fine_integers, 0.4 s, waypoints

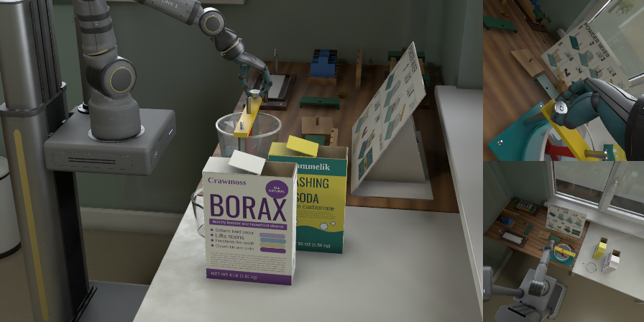R 424 51 180, 0 0 -100, 98 19 0, 21, tips 14 24 104, 19 57 105, 3 58 106. Base. Camera 692 -1731 821, -15 89 -42, 99 16 -1
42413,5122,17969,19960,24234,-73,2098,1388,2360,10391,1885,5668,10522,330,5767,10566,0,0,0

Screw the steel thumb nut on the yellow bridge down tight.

42661,4943,17766,28958,12171,18,598,1450,4059,9826,1674,4516,10092,336,4956,10248,3,7,0
